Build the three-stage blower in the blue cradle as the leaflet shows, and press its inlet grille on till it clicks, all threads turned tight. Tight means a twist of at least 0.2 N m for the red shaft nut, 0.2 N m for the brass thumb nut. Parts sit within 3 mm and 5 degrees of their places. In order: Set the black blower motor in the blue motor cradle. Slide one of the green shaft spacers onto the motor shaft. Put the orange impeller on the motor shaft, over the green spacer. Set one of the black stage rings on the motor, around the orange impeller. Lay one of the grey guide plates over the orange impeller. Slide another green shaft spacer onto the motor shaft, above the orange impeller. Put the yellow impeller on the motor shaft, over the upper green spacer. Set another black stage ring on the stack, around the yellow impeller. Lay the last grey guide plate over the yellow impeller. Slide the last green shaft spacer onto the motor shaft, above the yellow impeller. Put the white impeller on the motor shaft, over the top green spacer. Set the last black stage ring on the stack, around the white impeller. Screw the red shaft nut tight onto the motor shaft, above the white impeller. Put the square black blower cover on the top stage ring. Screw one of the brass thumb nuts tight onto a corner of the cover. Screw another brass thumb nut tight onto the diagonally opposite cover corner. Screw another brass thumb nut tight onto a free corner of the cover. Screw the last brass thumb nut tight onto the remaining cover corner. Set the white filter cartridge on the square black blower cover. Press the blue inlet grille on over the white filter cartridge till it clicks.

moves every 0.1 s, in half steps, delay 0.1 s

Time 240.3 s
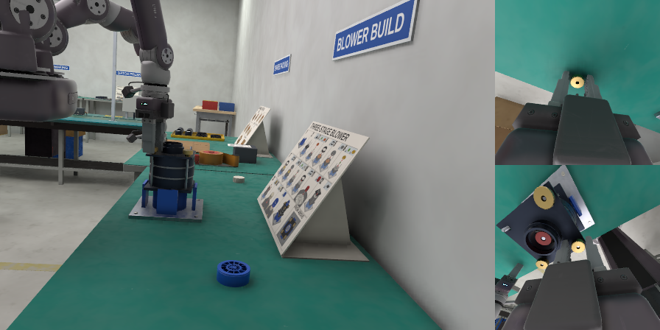C511 R446542483501600499482500402031e427423457 L425583575500600500540500408024e410459557

R500498497501384502500
R500498497498384501500
R498500497497382500500 L499498498
R498500497500384500500
R498498497500384500500
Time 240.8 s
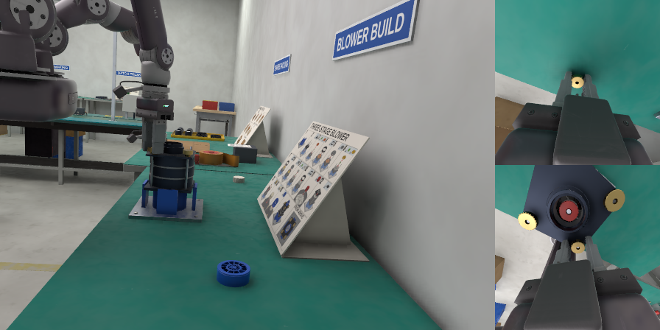C511 R446543483501600500580499440031e427423458 L425583575500600500540500408023e410459557

R500498497498384501500
R500498497498386501500
R499498498500382500500
R499498498500384500500
R499498498500384500500
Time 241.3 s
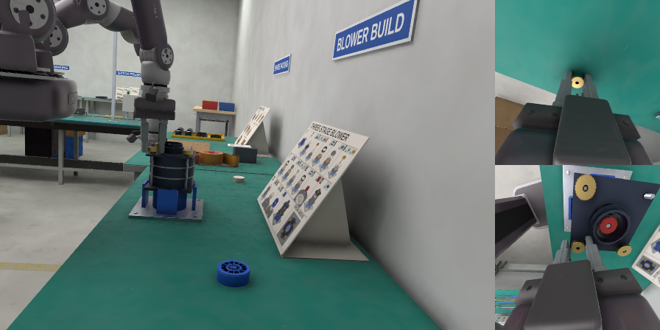C511 R446543483501600500590500543031e427423458 L425583575500600500540500408023e410459557

R500498497500382500500
R500498497500392500500
R498500497500434500500
R498500497500478500500
R499498498500496500500
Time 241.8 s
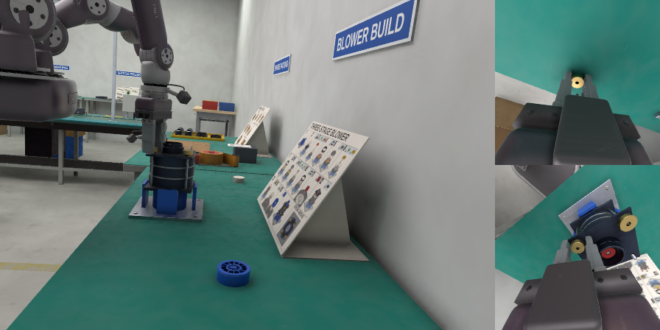C511 R446543483501600500527500596031e427423458 L425583575500600500540500408023e410459557

hold
hold
R499500496500550500469
R499500496502600499500
R499498498502618499500
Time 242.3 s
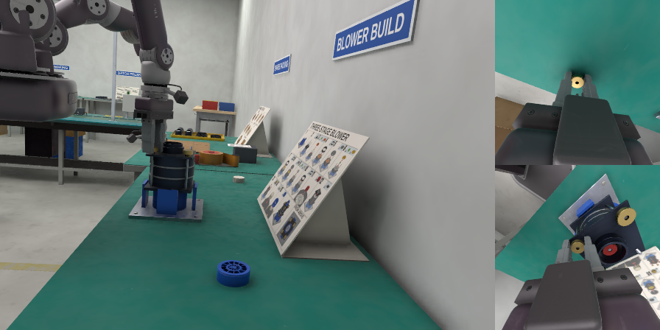C511 R446543483500600500549500587024e427423458 L425583575500600500540500408023e410459557

R499498498500620500500
R499498498502620499500
R499498498502618499500
R498498497502620499500
R498498497502618499500
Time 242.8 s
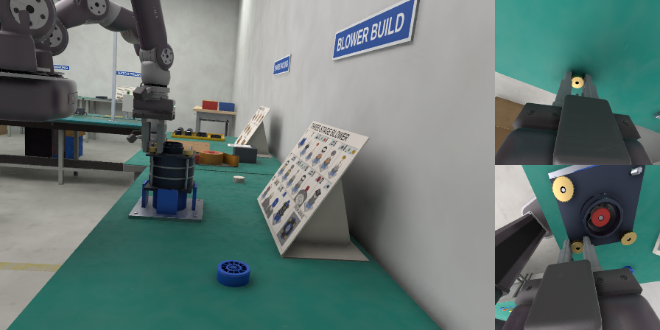C511 R446543483501600500600499493024e427423458 L425583575500600500540500408023e410459557

R498498497500618500500
R498498497500620500500
R498498497502620499500
R498498497502620499500
R498498497502620499500
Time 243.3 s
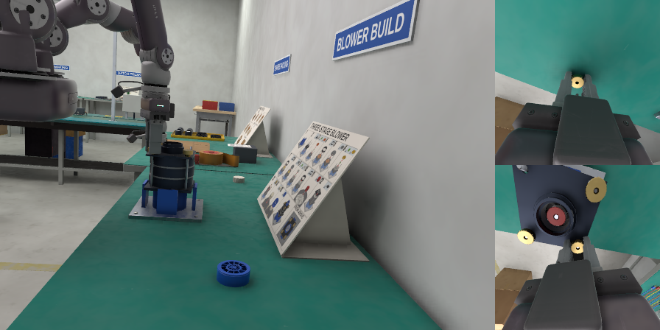C511 R446543483501600500538499407024e427423458 L425583575500600500540500408023e410459557

R498498497502616499500
R499500498502588499500
R499500498500556500500
R500500497500544500500
R500498497500482500500
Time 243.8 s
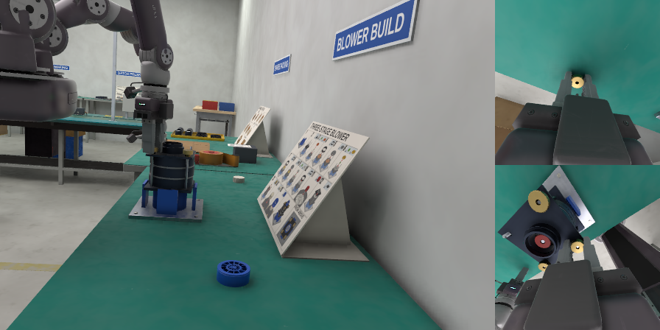C511 R446543483501600499460500408024e427423458 L425583574500600500540500408023e410459557

hold
hold
hold
hold
R499498498502544499500
R499498498502588499500
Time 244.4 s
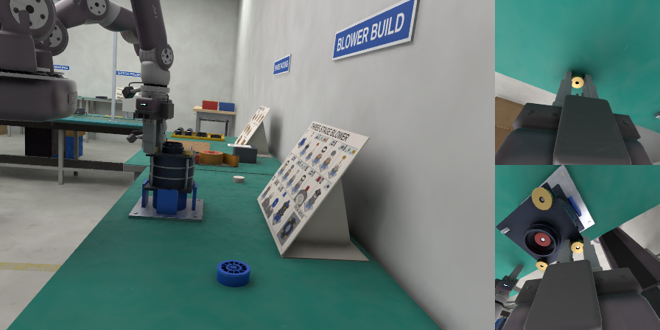C511 R446543483501600500471500404024e427423457 L425583575500600500540500408023e410459557

R499498498502596499500
R499498498502580499500
R499498498502548499500
R499498496500518500500
hold
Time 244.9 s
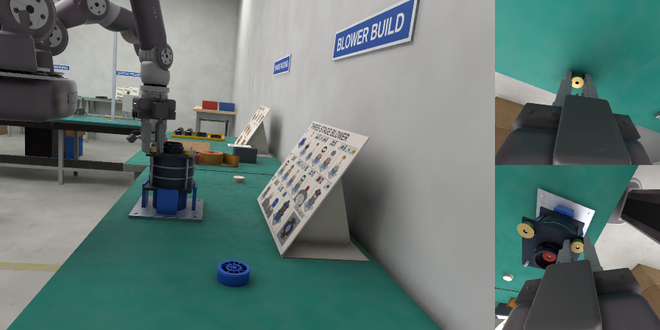C511 R446543483501600500417501444024e426423457 L425583575500600500540500408023e410459557

hold
R499498496500502500510
R499498496500502500507
hold
R499500498
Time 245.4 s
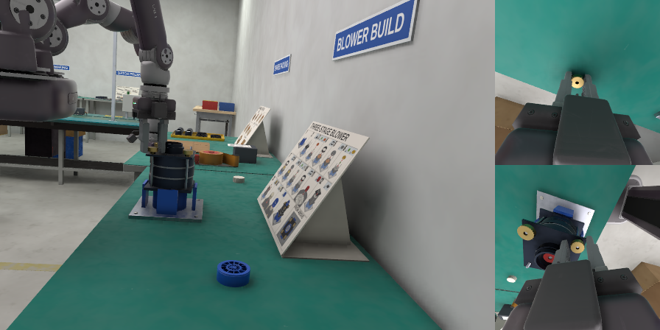C511 R446543483501600500416501446033e427423457 L425583575500600500540500408023e410459557

R499486498 L501484494500498500500
R499460498 L504460489500494500500
R501444494501498502500 L515444473500480500500
R504444489 L529438446500460500500
R519464475501494502540 L540438428500446500500
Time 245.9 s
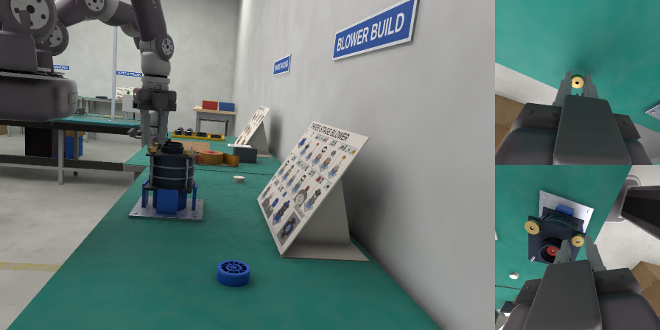C511 R446536483501600500416501446031e424419453 L426576572500600500546500411023e411452554

R536496456500490500540 L545440418497440500500
R554520439500486500538 L550442415497436500500
R563532428498484501500 L550442415497434500500
R566538419500482500500 L549440413497434500500
R568538418499480498500 L549440413497434500500
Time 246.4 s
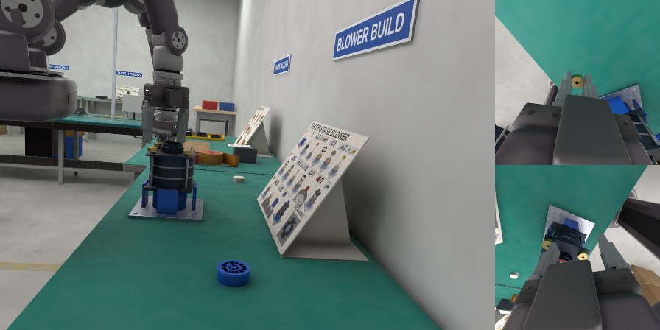C511 R457535471499600501422500438077e431418446 L439560552500600501586500449023e416438537

R566538419499480498500 L547442414497434500500
R568538421499482498500 L545442416497436500500
R570538421499482496500 L547440414497434500500
R569538420498482497500 L550442415497434500500
R568540421499482498500 L550444415497434500500
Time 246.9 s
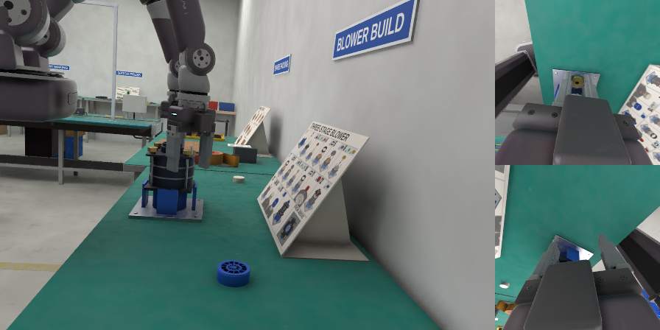C511 R475546449499600501434500425077e447426437 L452545529500600501600500508023e417427519

R569540420499480498500 L550450415497434500500
R568538421499480498500 L543464422497442500500
R570538421498482497500 L534480437497452500500
R569538423498482497500 L522492460499468498500
R567538424499482498500 L509498483
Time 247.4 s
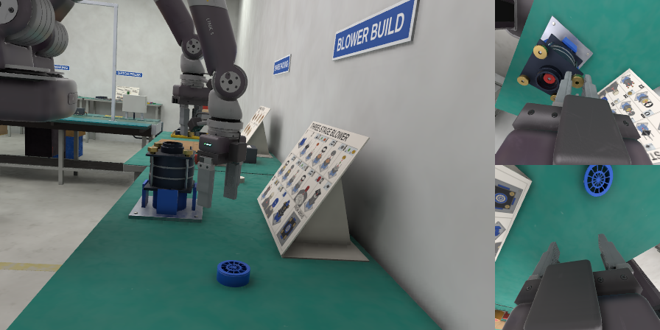C511 R494557428499600501448500414077e461438424 L464534509500600500580500560023e418424506

R558532434499484498500 L500498497500496500500
R545524447498488497500
R528514468498492497500
R510506487
hold
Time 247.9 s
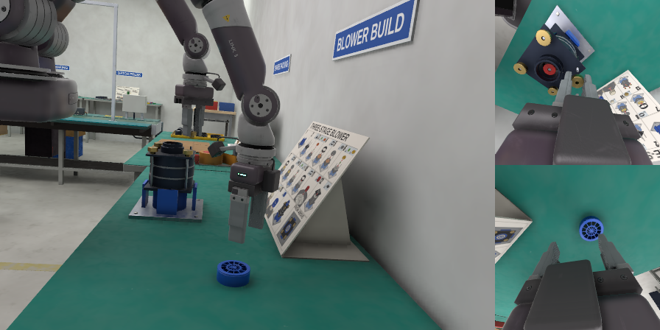C511 R508564412499600501460500408077e468449414 L465534506500600500576500565023e418424505

hold
hold
hold
hold
R498496504 L497498502
L497498505
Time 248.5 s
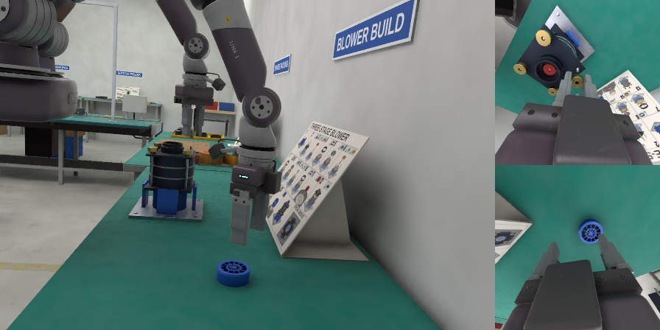C511 R508565411500600500460500408077e468450414 L465534506500600500576500565023e418424505

hold
hold
hold
L497500500
L497504500
L497506500
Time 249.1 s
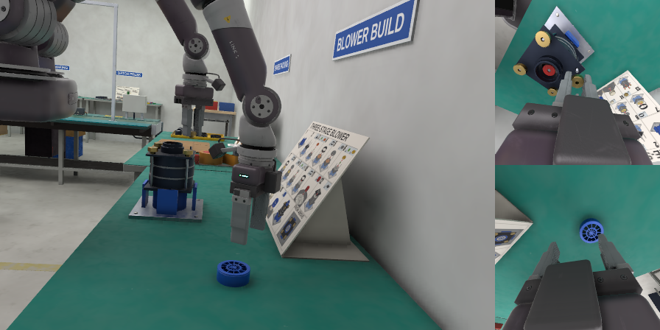C511 R508565412500600500460500408077e468450414 L465534507500600500576500565023e418424505

L498508501
L498508501
L496508501
L496508501
L497508500
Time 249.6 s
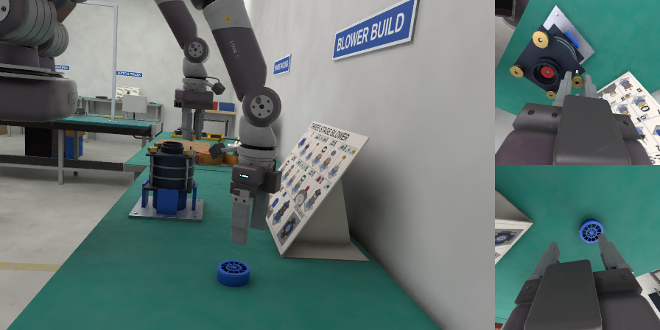C511 R508565412500600500460500408077e468450414 L465537507500600500576500565023e419426505

L498508501
L498508501
L498508501
L496508501
L496508501
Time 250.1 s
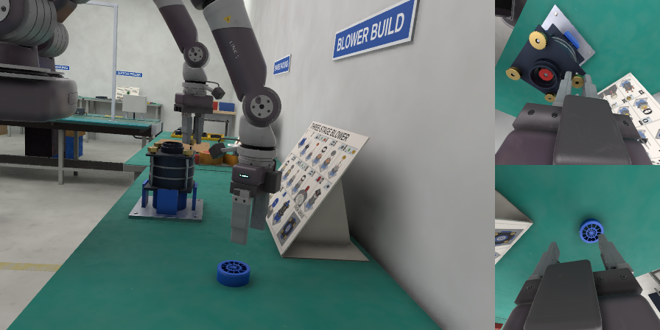C511 R508565412500600500460500408077e468450414 L465539507500600500576500565023e421427505

L498508501
L498508501
L498508501
L497508500
L497508500
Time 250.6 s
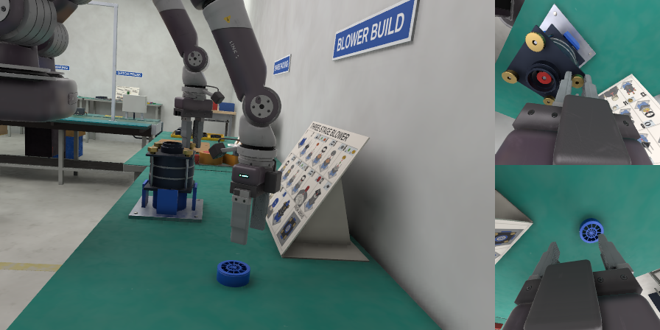C511 R508565412500600500460500408077e468450414 L465542507500600500576500565023e422429505

L498508501
hold
L498498501
hold
hold
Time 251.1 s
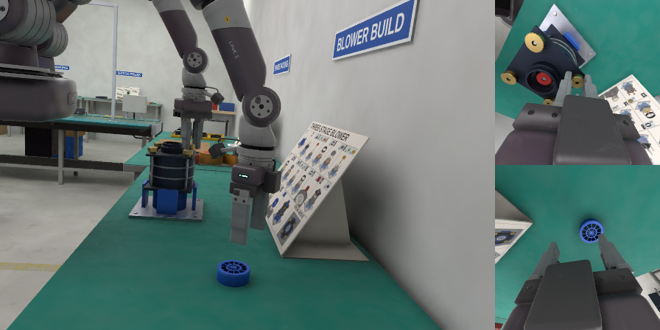C511 R508565412500600500460500408077e468450414 L465543507500600500576500565023e422430505

hold
hold
hold
L498500501500548500500
L498500501500596500500
L498502501500612500500
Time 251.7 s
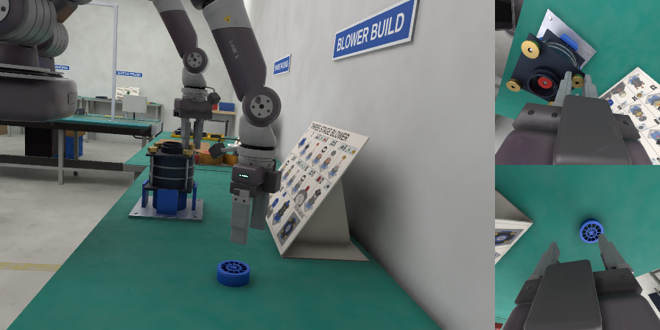C511 R508565412500600500460500408077e468450414 L465543507500600500590500544023e422429505

L498502501500614500500
L498502501500616500500
L498502501500614500500
L498502501500612500500
L498502501500614500500
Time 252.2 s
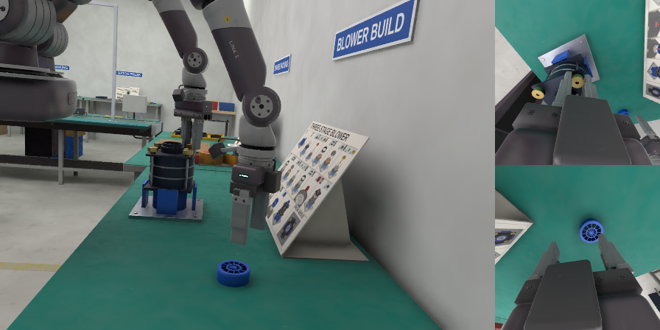C511 R508565412500600500460500408077e468450414 L465543507500600500582500442023e422430505

L498502501500614500500
L497502502502614499500
L497502502502616499500
L497502502501614502500
L497502502501614502500
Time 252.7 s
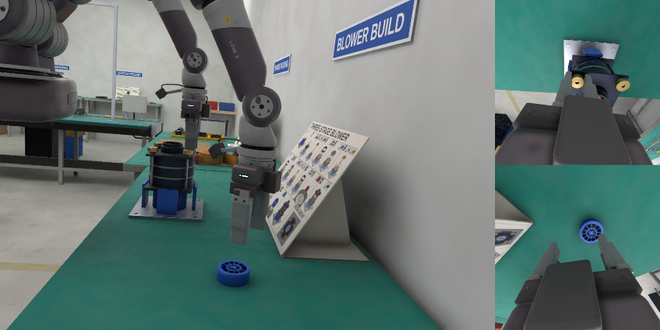C511 R508565412500600500460500408077e468450414 L465543507500600500489500401023e422430506

L497502502502616499500
L497502502502614499500
L497502502502614499500
L497502502500612500500
L497502502500612500500
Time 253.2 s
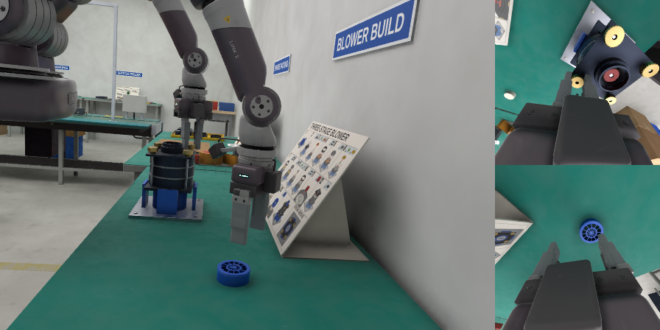C511 R508565412500600500460500408077e468450414 L465543507500600500407500464023e422430505

L497502502502612499500
L497502502502614499500
L498502501502614499500
L498502501500616500500
L498502501500616500500
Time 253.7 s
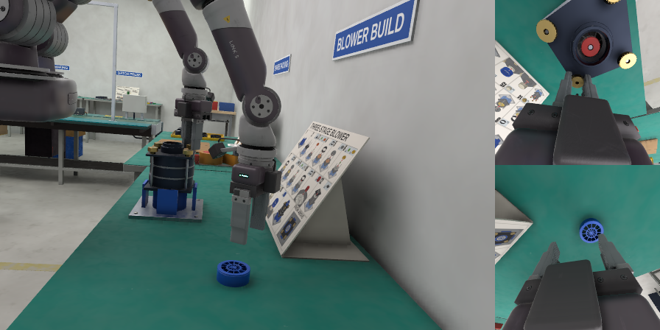C511 R508564412500600500460500408077e468450414 L465543507500600500423500564023e422430505

L498502501500606500500
L498502501500566500500
hold
hold
hold
